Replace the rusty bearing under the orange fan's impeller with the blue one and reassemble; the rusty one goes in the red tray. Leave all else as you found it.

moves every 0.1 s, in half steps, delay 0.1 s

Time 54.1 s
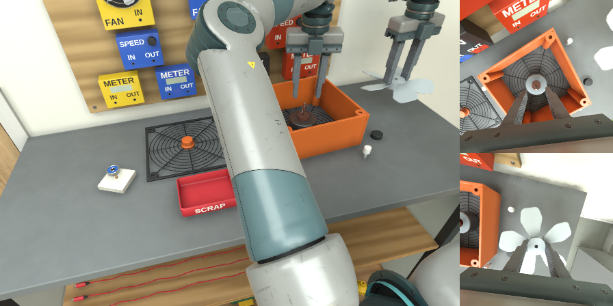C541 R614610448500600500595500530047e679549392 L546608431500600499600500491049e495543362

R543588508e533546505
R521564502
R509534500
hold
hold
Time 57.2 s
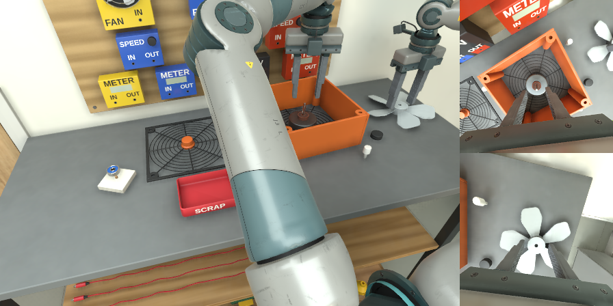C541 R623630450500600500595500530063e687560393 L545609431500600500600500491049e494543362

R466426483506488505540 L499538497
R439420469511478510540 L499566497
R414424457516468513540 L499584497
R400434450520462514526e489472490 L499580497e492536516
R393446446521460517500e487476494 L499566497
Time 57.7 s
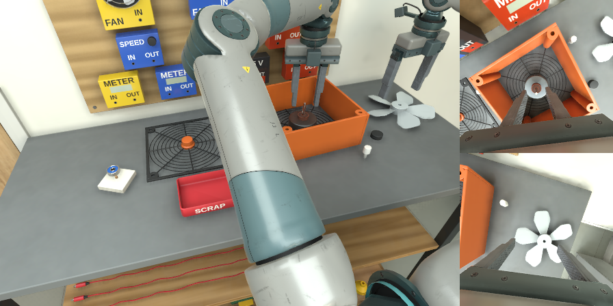C541 R616617446495600505592502539112e686554390 L545617431500600500600500491049e492547363

R389456444521460517500e486482497 L497540496
R387462443520458519500e483488503 L500518496500500500460
R386468442520458519500e481492506 L499506497500500500460
R386472442520458519500e478494509 L499500497500500500466
R387478441520458519500e477498511
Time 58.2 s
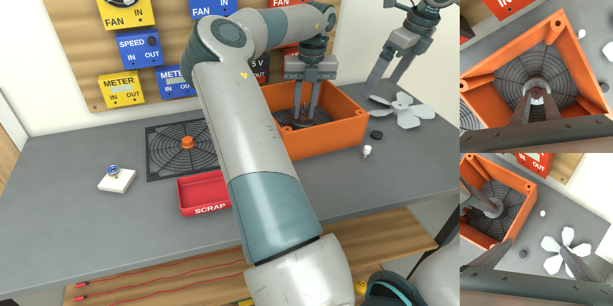C541 R594608436481597516577505563128e684549389 L545626430500600500600500491029e491550364

R388482442520458519500e473500513
R388488442521458517500e470504516
R390496442521460517500e466508519
R410514452517468515500e472514520
R435530465512476513500
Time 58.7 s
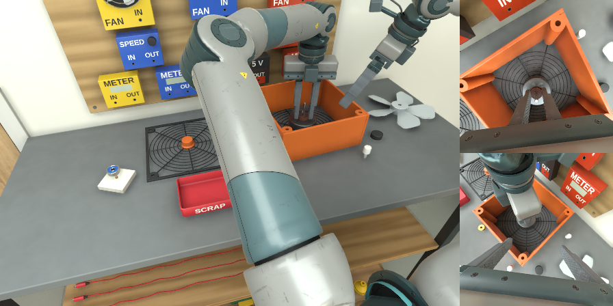C541 R572606425465591521556502583128e678548392 L545626430500600500600500491029e491550364

R462536478
R480536490
R491530496
R495528497500498500500
R496530498
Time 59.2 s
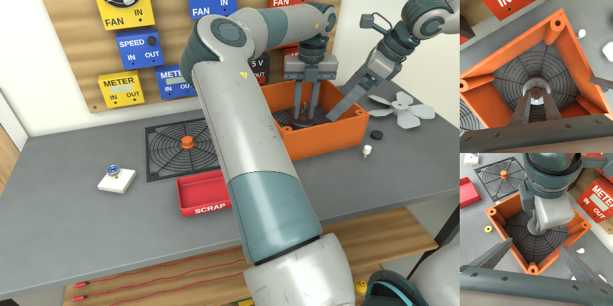C541 R564610421458588523547500588127e676551394 L545626430500600500600500491029e491550365

hold
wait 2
L498490499
L499480497
L499466497
L499452497
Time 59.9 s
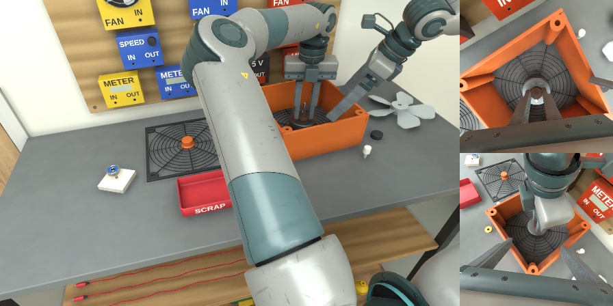C541 R564610421457587523547500588127e677552394 L545626430500600500600500491029e491550365

L499428497
L499410497
L499386497
L495396493
R495520497 L476422477500496500500e488468476
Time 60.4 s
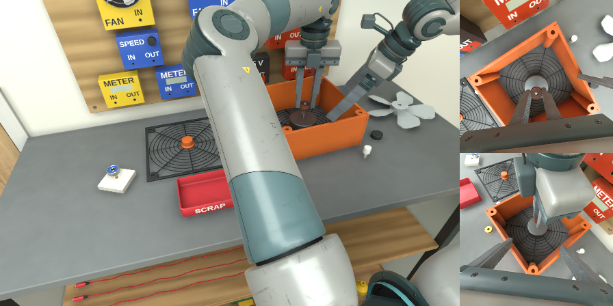C541 R564610421457587523547500588127e677552394 L545614430500600500600500491029e493545363

R495508497 L450450457500494500500e454470463
R495490497 L423488435500490500500e418472445
R500470500497500496500 L405504417500488500500e397476433
R520460510496508496500 L398512404498486499500e388484425
R549458523490518493460 L397510399498484499500e385490422
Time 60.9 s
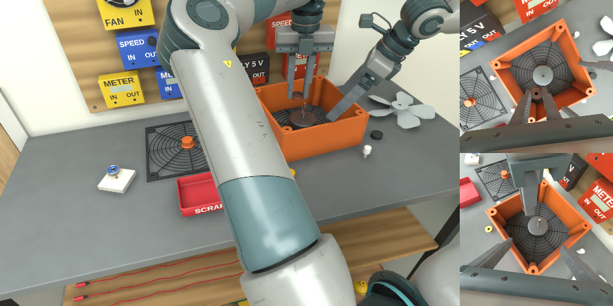C541 R563609421459589522547500588128e675550394 L534605420500600501600500497029e478538351

R579472535486528488460 L397512397498484499500e388498419
R596490546482534487460 L397518399497484501500e392504416
R605506550481538484475 L397522403497486501500e398510413
R609512550479540483500 L396526403497486501500e402516410
R611518551480540481500 L396526403500486500500e405522408
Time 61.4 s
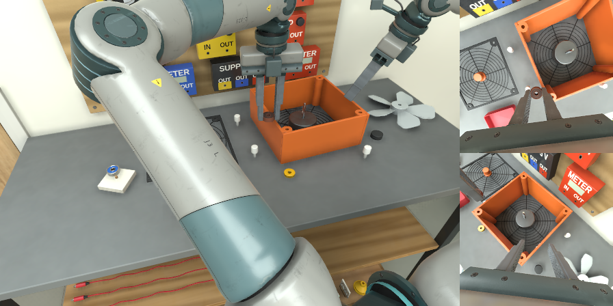C541 R577605428468593520561504579063e680549391 L515608403500600501600500506029e460537337

R612522549480542481500 L397530401500484500500e407528404
R611526551480542481500 L396532403500484500500e412536404
R611530551480542481500 L400538405497486501500e416542404
R610534549480540481500 L404546407497486501500e422550405
R610540549482540482500 L412552413497488501500e430554411
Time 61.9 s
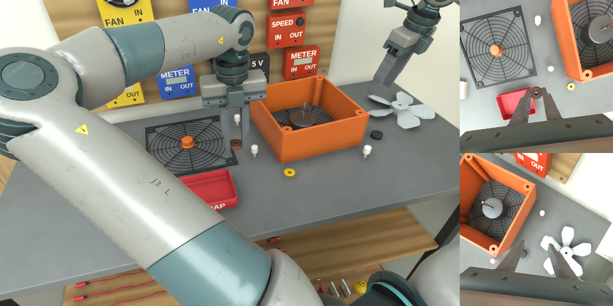C541 R599610438484598513581505558063e685550390 L495614384500600501599500516029e441543317

R608548548482540482500 L430554431499490502500e444550429
R603554545481538484500 L451548451500492500500e462540452
R581556534487530487500 L473532473e479526476
R557554524491520491500 L489518486
R532536512 L496506494
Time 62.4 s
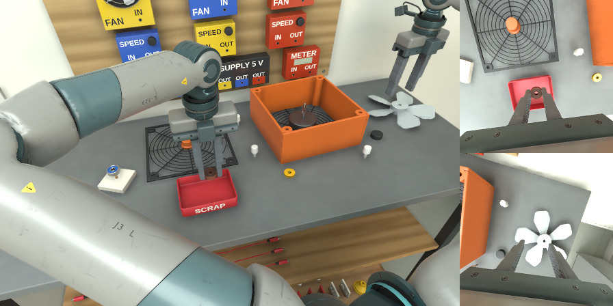C541 R619619448497600502594502534063e686555391 L481624372500600500597500523029e431551303

hold
R506506501499502497500
hold
hold
R499498497500500500500
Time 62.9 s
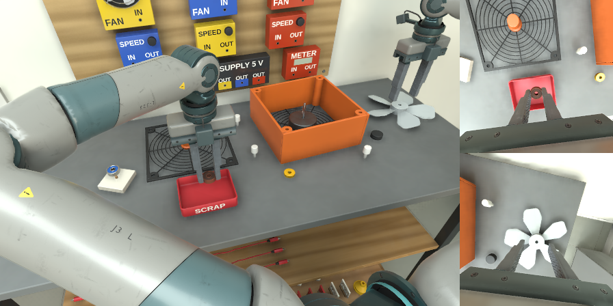C541 R623624450500600500595500530063e686557392 L481625371500600500597500523029e430552302

hold
hold
R501498498 L503498499
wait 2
L503520499
R502498496 L501542498
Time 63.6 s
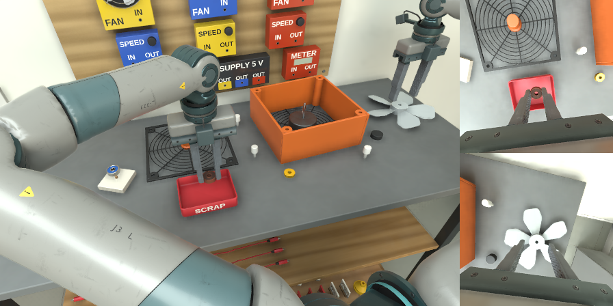C541 R623624450500600500595500530063e686557392 L481625371500600500597500523029e430552302

L502556496
L499556497
R501498498 L502540496
L501522498500500500514
hold
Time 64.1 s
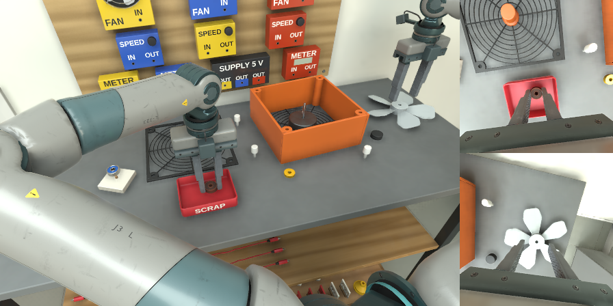C541 R623624449500600500595500530063e686557392 L481634371500600500597500523029e429556304

hold
hold
L501496498
L501484498e506486501
L501466498
L501444498
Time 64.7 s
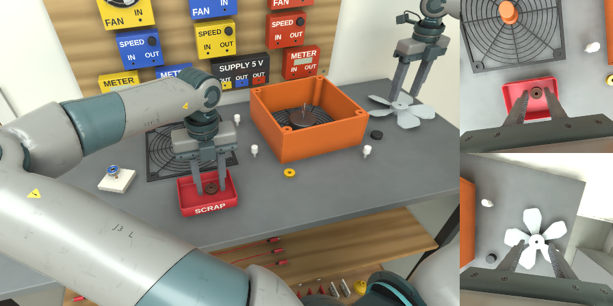C541 R623624449500600500595500530063e686557392 L481634371500600500597500523043e429555304

L496430498
L473432504
L445444512500496500503
L411464520500494500500e489508477
L388480527500492500500e487516478
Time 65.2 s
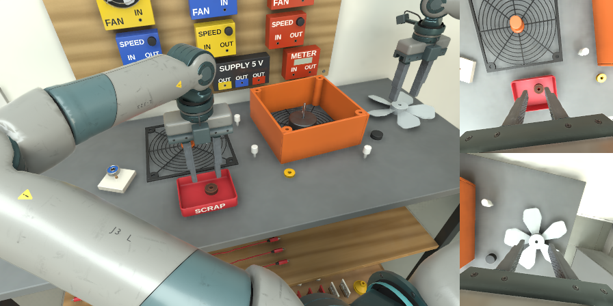C541 R623624449500600500595500530063e686557392 L478623372500600500597500524046e429553301

L376492529499490502500e487520482
L368498530499490502500e487526487
L368502530501490503500e489524495
L366506531501490503500e491524500
L366508531501490503500e494520508
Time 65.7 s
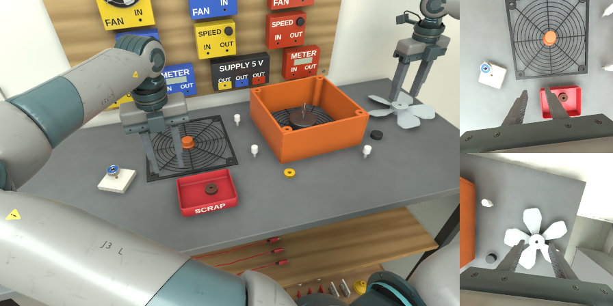C541 R623624449500600500595500530063e686557392 L452621378501600500595499530046e426558297

L366510531501490503500
L368510532501490503500e495532524
L376512529501490503500
L395510526501492503500
L419508518501494503500
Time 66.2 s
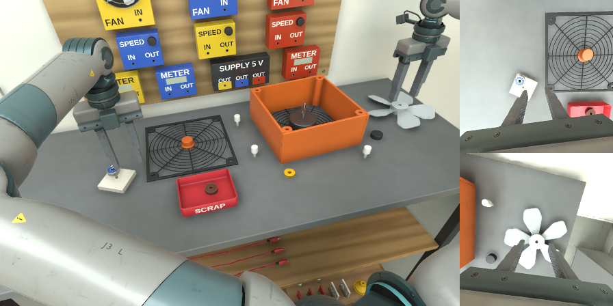C541 R623624449500600500595500530063e686557392 L426624385501600500593499537046e425563300

L452502512
hold
hold
L498498499
hold
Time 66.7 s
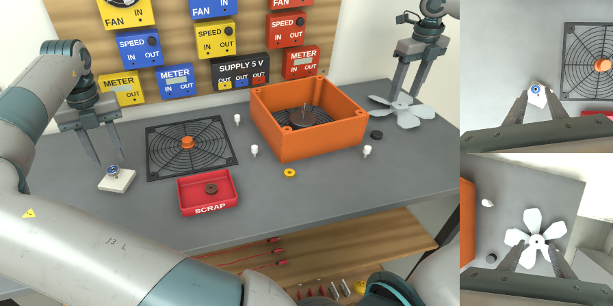C541 R623624449500600500595500530063e686557392 L418624387500600500592500538046e425564302

hold
L501514498500498500500
L501528498
L499542497
L501544498
L501534498
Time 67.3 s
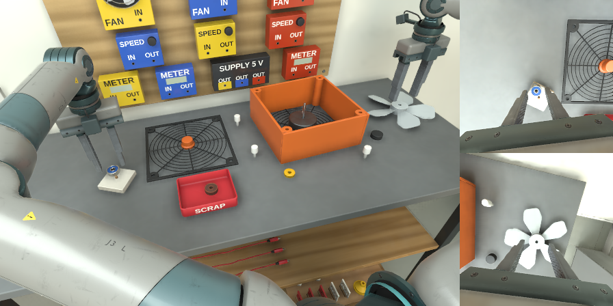C541 R623624449500600500595500530063e686557392 L417629387500600500592500539046e425566302

hold
hold
hold
hold
L501498498500500500460
L501498498500500500460
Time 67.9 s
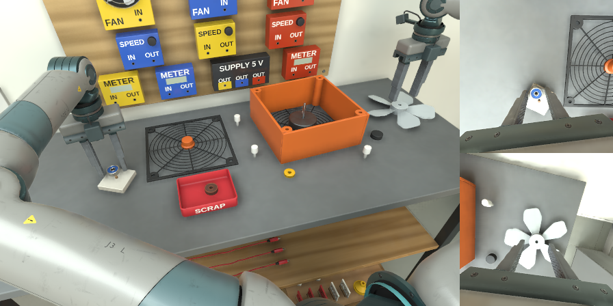C541 R623624449500600500595500530063e686557392 L417633387500600500592500539046e424568301

L501496498500500500460
hold
L503486499
L503466499
L523446507
